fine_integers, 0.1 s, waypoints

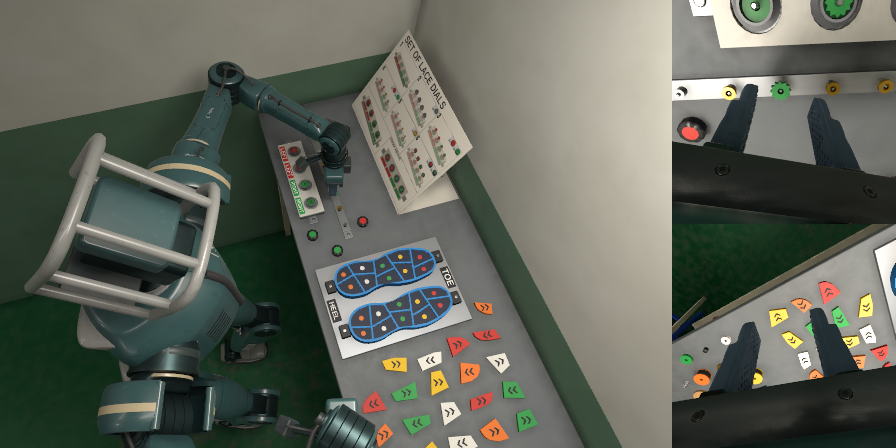R 351 -270 311, 0 0 -100, 0 100 0, 44. L 366 391 59, -1 1 -100, 1 100 1, 44. Base. Camera 317 -295 1156, 4 45 -89, 100 -4 3
35074,-26981,31075,12,31404,27,4410,36567,39117,5928,-128,-31352,-100,4428,0,0,0

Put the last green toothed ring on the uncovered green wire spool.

34982,-26952,31071,23,31405,9,4410,37107,38994,5836,93,-31413,-145,4428,-13,-3,0
